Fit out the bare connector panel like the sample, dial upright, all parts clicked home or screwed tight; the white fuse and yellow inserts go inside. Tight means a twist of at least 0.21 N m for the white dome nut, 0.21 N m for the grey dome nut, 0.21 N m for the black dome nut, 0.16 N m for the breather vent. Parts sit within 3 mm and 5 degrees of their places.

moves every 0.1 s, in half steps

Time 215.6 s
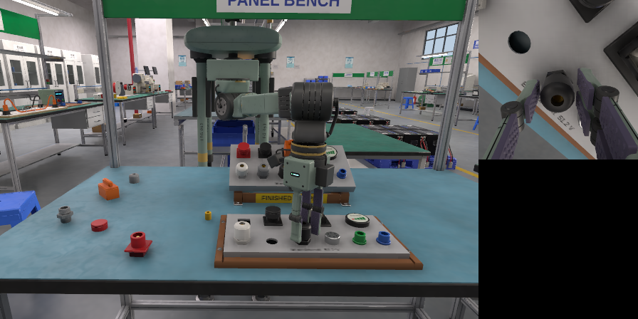C515 R531572385500600500567500574040e541517475

R500500500499396501500
R500500500499398501500
R500498500500396500500
R500498500500396500500e499506496
R500500500500396500500
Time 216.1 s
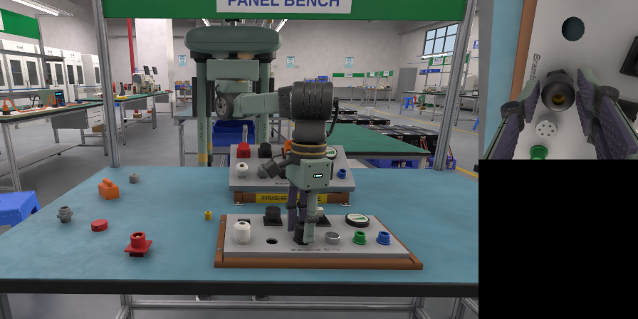C515 R531572385500600500467500594040e541517475

R500502500500396500500
R500502500500398500500
R500500500500396500500
R500500500500396500500
R500500500500398500500
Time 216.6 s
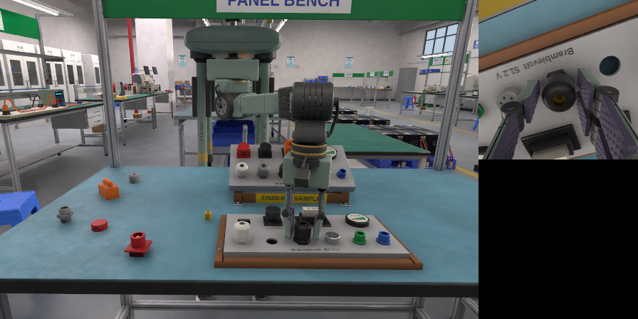C515 R531572385500600500403500525040e541517475

R500500500500398500500
R500498500500398500500
R500500500500398500500
R500500500500396500500
R500500500500396500500
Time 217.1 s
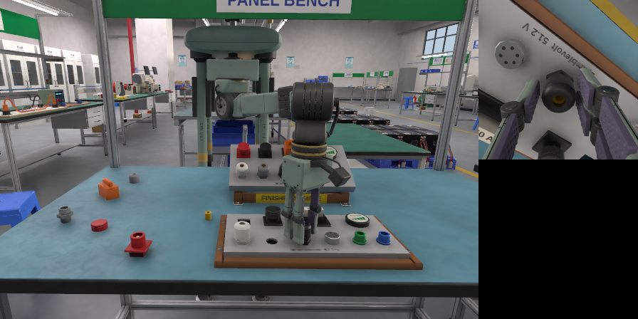C515 R531572385500600500419500442040e540517475

R500500500500398500500
R500500500500398500500
R500498500500396500500
R500498500500398500500
R500500500500396500500
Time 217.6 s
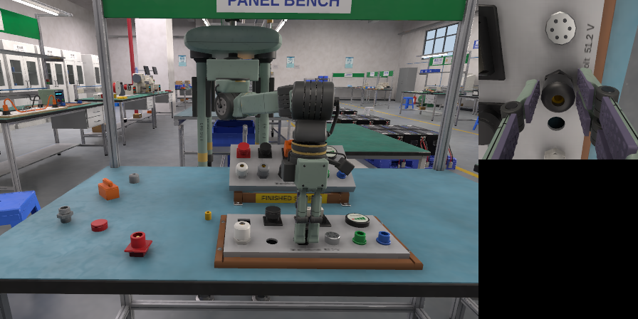C515 R531572385500600500503500400040e540516475

R500502500500398500500
R500502500500396500490
R500500500500398500500
R500500500500404500500
R500500500500444500500
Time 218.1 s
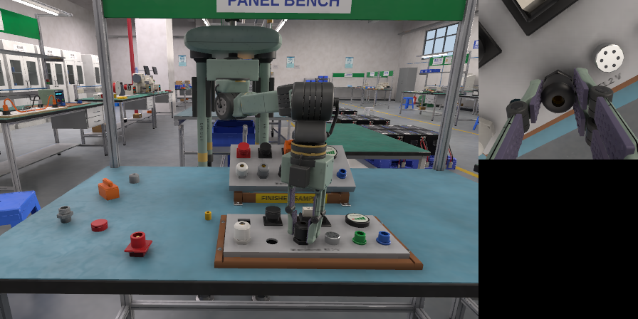C515 R531572385500600500588500452032e540515475

R500500500500490500500
R500500500500544500500
R500500500500584500500
R500500500500600500500
R500500500500604500500
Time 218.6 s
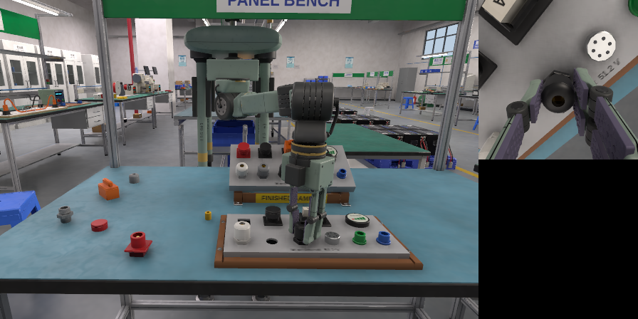C515 R531572385500600500560500420032e540515475

R500500500500604500500
R500500500500604500500
R500500500500606500500
R500500500500604500500
R500500500500604500500
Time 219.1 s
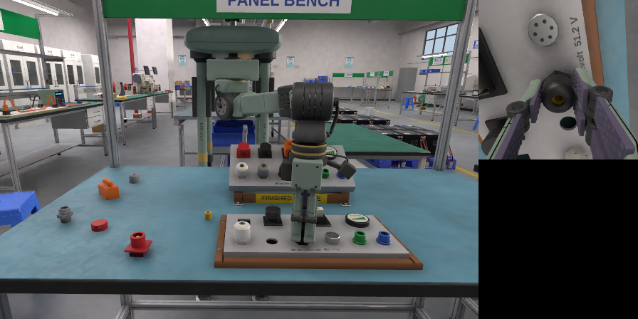C515 R531572385500600500466500406032e540516475

R500500500500602500500
R500500500500604500500
R500500500500604500500
R500500500500604500500
R501500501500602500500
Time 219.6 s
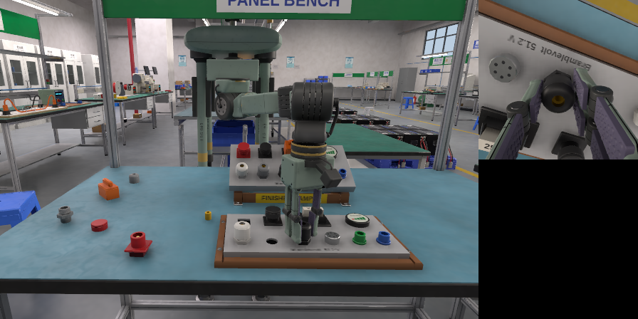C515 R531572385500600500403500475032e541516475

R501500501500602500500
R501500501500604500500
R501500501501604499500
R501500501501604499500
R501500501500604500500
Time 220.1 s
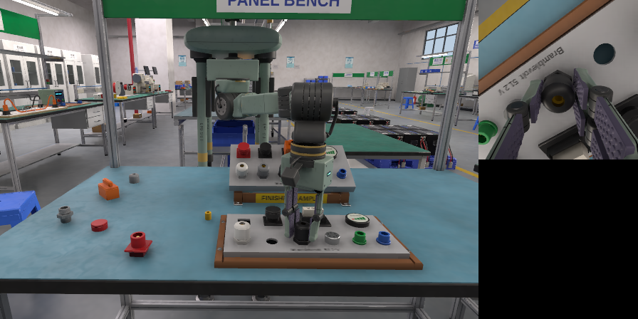C515 R531572385500600500419500558032e540517475

R501500501500604500500
R501500501500604500500
R501500501501602499500
R503500500501602499500
R503500500500604500500
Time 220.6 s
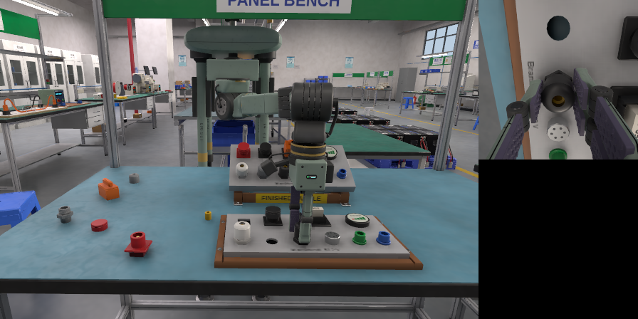C515 R531572385500600500511500599032e540517475

R503500500500604500500
R503500500499602499500
R501500499499604499500
R501500499500604500500
R501500499500602500500
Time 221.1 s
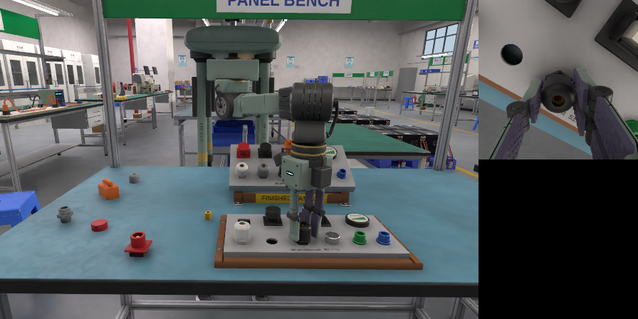C515 R531572385500600500589500546032e541518475

R501500499499596499500
R501500499499562499500
hold
hold
R501500499500500500500
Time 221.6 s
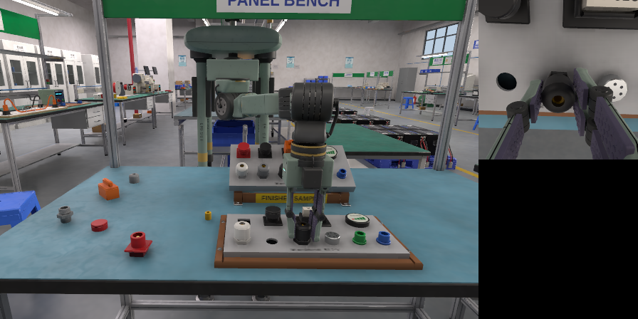C515 R531572385500600500600500501032e541518475

hold
hold
R501500499499496499508
R501500499499486499500
R501500499500452500500
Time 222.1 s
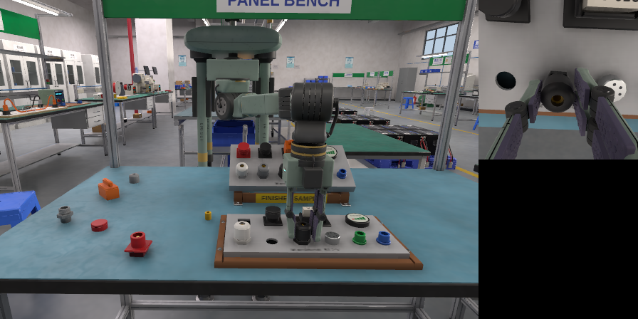C515 R532572385500600500600500505036e541518475

R500500500500416500500
R497500500500400500500
R499500501500396500500
R500500500500396500500
R500500500500398500500
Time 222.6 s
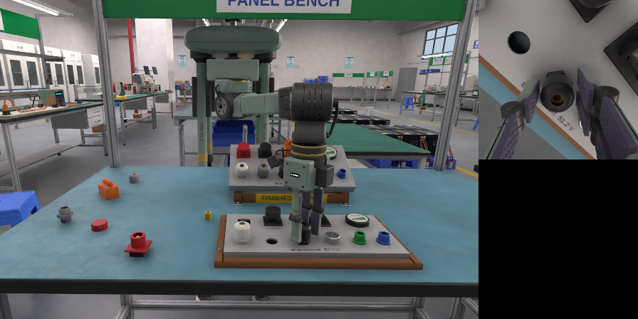C515 R531572385501600500560500580040e541517475

R499500499499398501500
R500500500499396501500
R501500501500396500500
R500500500500398500500e500506500
R500500500500398500500
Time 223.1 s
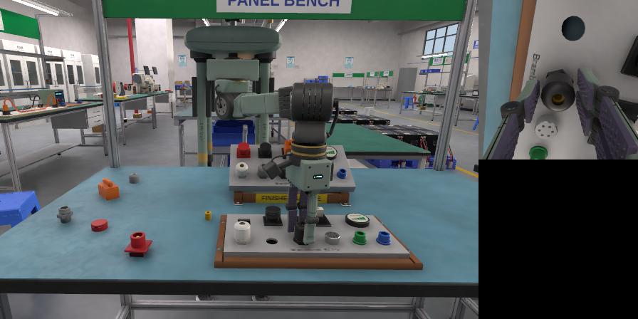C515 R531572385500600500467500595040e541517475

R500500500500400500500
R500498500500398500500
R500500500500398500500
R500500500500398500500
R500500500500398500500
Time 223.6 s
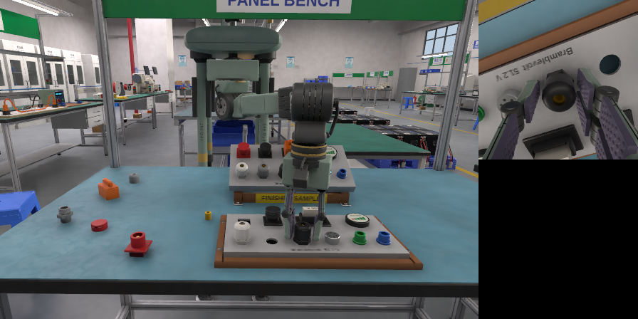C515 R531572385500600500404500528040e541517475

R500500500500398500500
R500500500500396500490
R500500500500400500500
R500500500500408500500
R500500500500442500500
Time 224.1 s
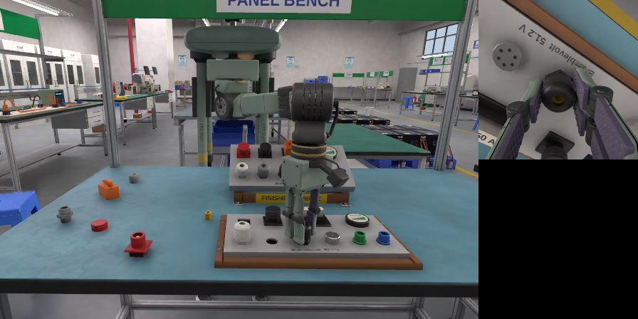C515 R531572385500600500421500439032e540517475

R500500500500490500500
R500500500500544500500
R500500500500582500500
R500500500500598500500
R500500500500600500492
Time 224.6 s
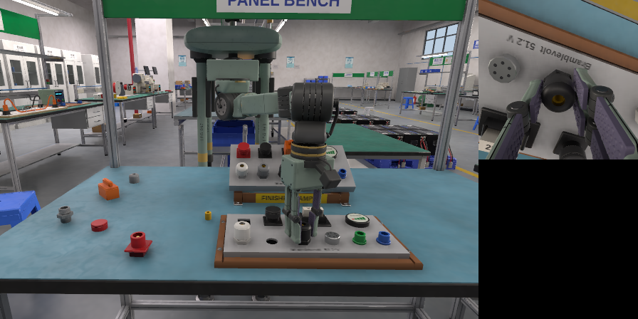C515 R531572385500600500403500476032e540517475

R500500500500602500500
R500500500500600500500
R500500500500600500500
R500500500500602500500
R500500500500602500504
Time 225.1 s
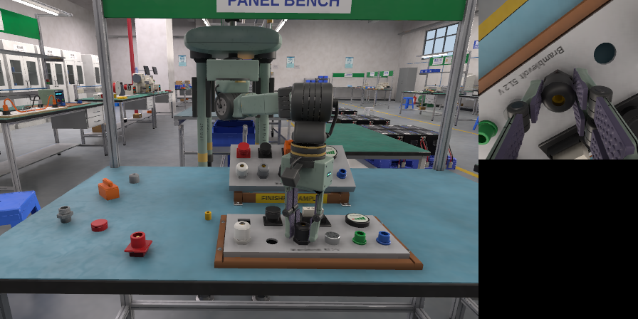C515 R531572385500600500425500566031e541517475

R500500500500600500500
R500500500500600500500
R500500500500602500500
R500500500500602500500
R500500500500600500500
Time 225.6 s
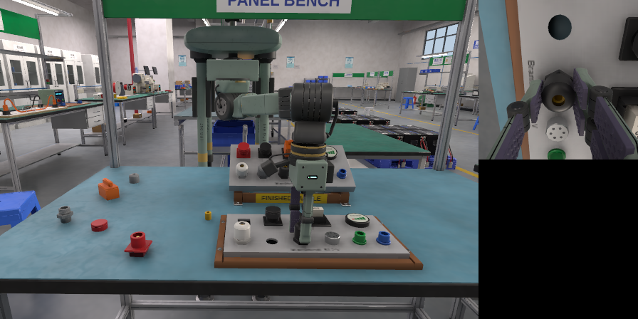C515 R531572385500600500509500600031e541518475

R501500501500600500500
R501500501500594500500
R500500500500558500500
R500500503501522499500
hold
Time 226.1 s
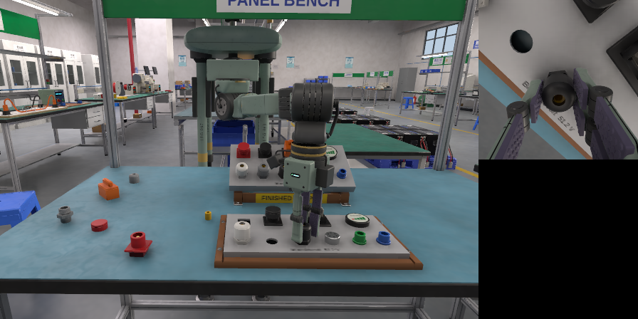C515 R531572385500600500566500575031e541518475

R501500501
hold
hold
R501500501500544500500
R501500501500582500500
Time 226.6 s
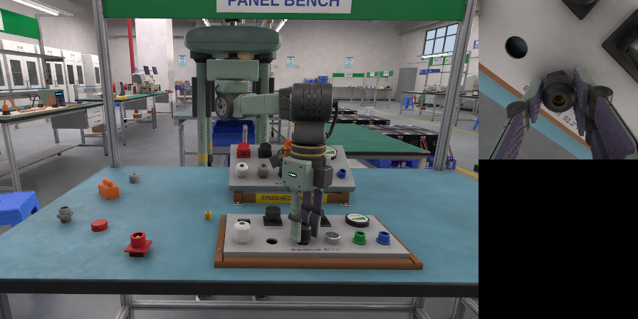C515 R531572385500600500575500566032e541518475

R501500501500562500500
R501500499501522499500
hold
hold
R501500499499546499500
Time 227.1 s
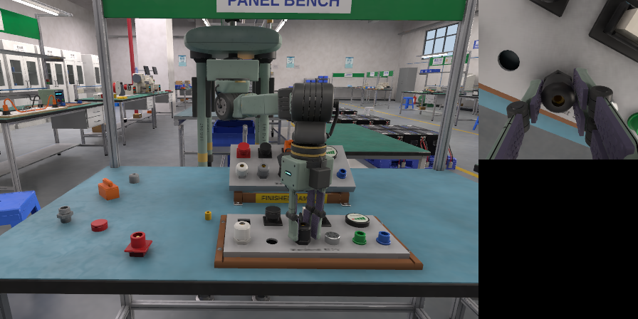C515 R531572385500600500591500540031e540518475

R501500499499584499500
R501500499500564500500
R501500499500524500500
hold
hold
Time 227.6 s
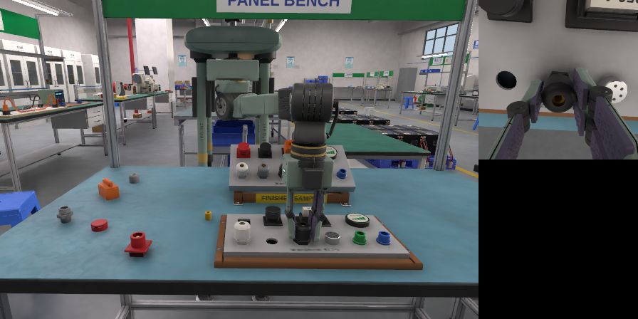C515 R531572385500600500600500505031e541518475

R501500499499502499510
hold
R501500501500500500500
R499500501
hold
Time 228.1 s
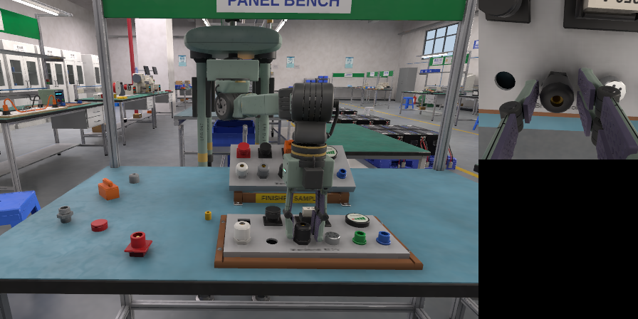C515 R531572385500600500600500504041e541518475

hold
hold
hold
R500476500
R497452500500498500503
R483446499500492500500
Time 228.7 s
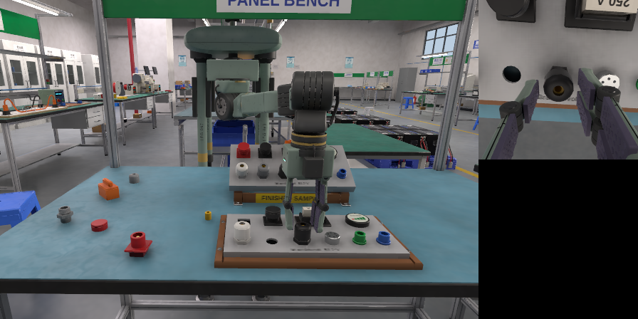C515 R531566385500600500600500506043e540515475

R463454499500484500500
R435472498500476500500
R411482499500468500500
R398490500500462500500
R398494500500462500500
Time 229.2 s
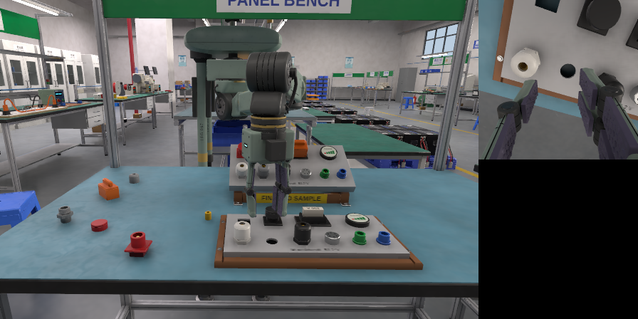C515 R512560385500600500596500529044e533511472

R400498498500462500500
R400502498500462500500
R398502500500464500500
R397504498499464501500
R400506498499462501500
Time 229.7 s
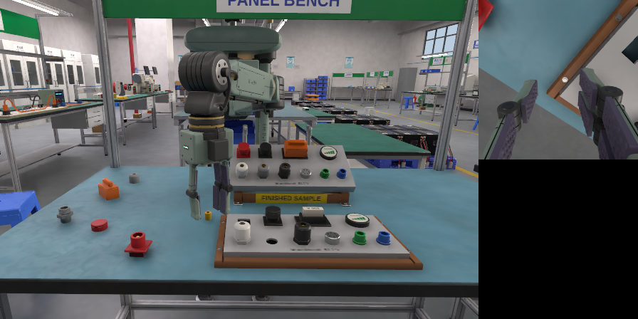C515 R482560384501600500578500563044e520511467

R400508498501462501500
R400510498501462501500
R402514498500464500500
R407516500497466500500
R421520500497470500500
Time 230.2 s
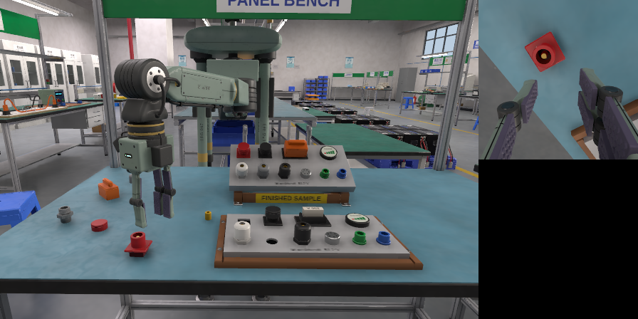C515 R456564384501600500552500585044e500513463

R448520500500480500500
R470518498
R487510498499498501500
hold
hold
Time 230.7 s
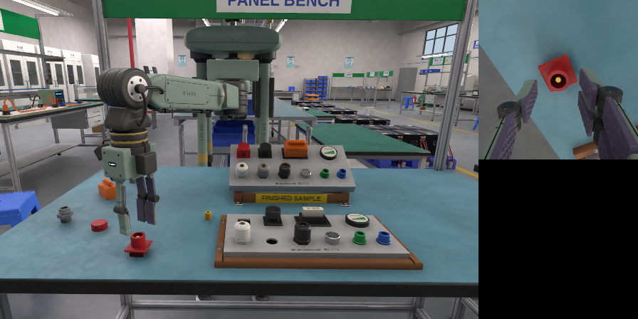C515 R450567383500600500546500589044e494514462

hold
R500514500
R500528500
R500534500
R500530500
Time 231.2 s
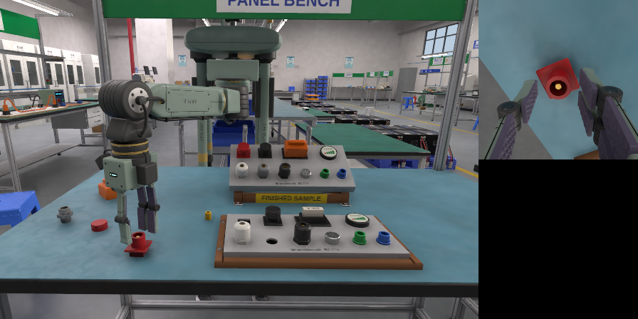C515 R450572383500600500546500589044e495517462

R500524500
R500520500
R499512501
hold
R500500500
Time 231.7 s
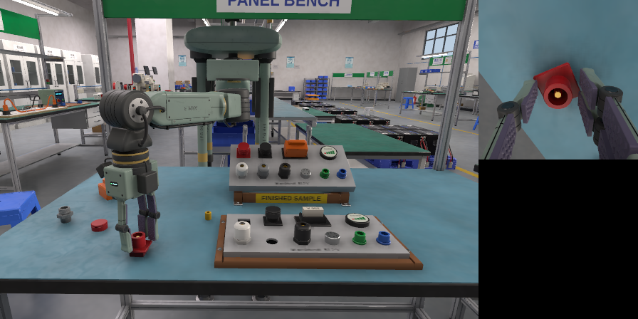C515 R450576383500600500546500589044e495519462

R501500499500500500460
R500500500500500500460
R499500501500500500460
R500500500500500500464
hold
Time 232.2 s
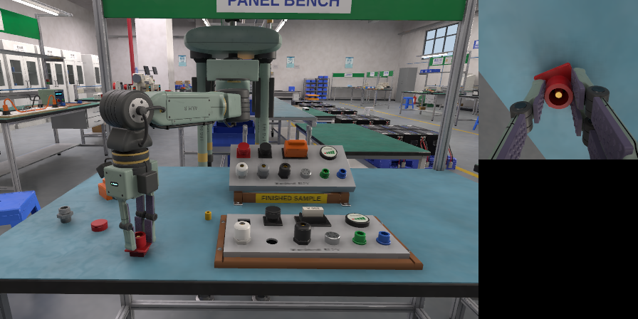C515 R450576383500600500546500589027e495519462

hold
hold
hold
hold
hold
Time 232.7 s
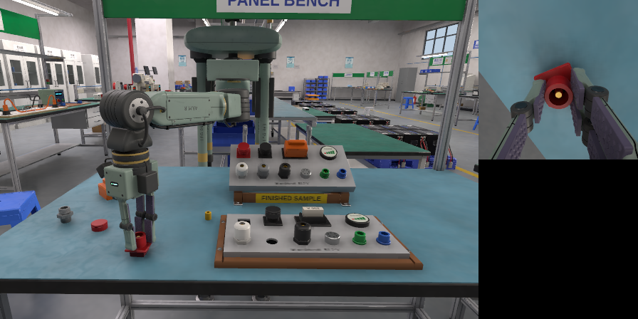C515 R450576383500600500546500589026e495519462

R506482503
R518464508
R546458520500498500500
R573464531
R589472537501496501500e610492518
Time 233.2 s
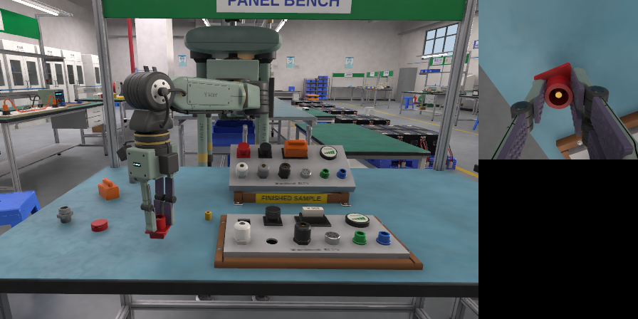C515 R462567388500600499545501589026e509514463

R595478540e608496525
R596484541503498500500e599490533
R596488541503496500500e592492537
R599490541
R595494540503498500500
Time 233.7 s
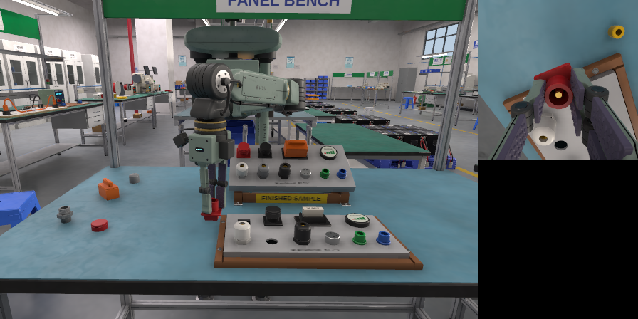C515 R485564399500600499543501590026e536513473

R591502538501498499500
R578508534501498499500
R554514523
R528516512
R510510505
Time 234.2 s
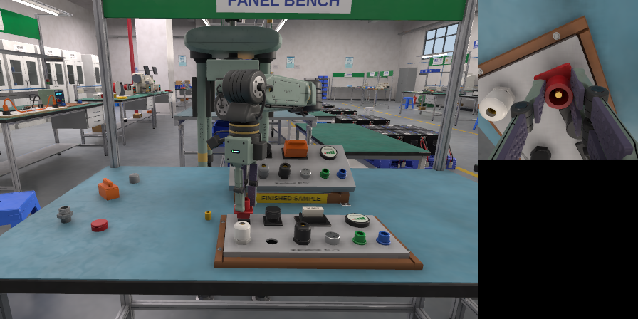C515 R502566406500600500542500591026e550514482

R503502500500498500500
hold
hold
R500510500
R501520501
